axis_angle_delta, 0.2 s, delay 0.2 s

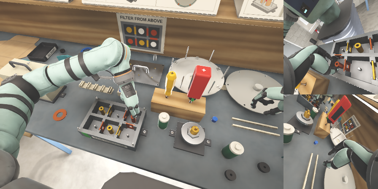R 457 -257 954, 0 0 -100, 46 89 0, 12, tips 12 22 105, 13 57 106, 6 36 62. L 359 142 921, -2 0 -100, 69 73 -1, 15, tips 13 -20 104, 13 -59 105, 5 -37 62. Base. Head 17 46. Camera 140 22 1350, 56 20 -80, 28 -96 -4

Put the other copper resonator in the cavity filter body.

right position: 0.0 0.0 0.0; rotation: 0.25 -0.26 -0.93 0.1; gripper: 1.2; thumb: 0.0 0.0 0.0; index: 0.0 0.0 0.0; middle: 0.0 0.0 0.0
left position: 3.2 4.3 1.7; rotation: 0.21 -0.14 0.97 15.3; gripper: 1.8; thumb: 0.1 0.2 0.0; index: 0.0 -0.2 0.0; middle: 0.0 0.0 0.0
head: 0.1 0.0
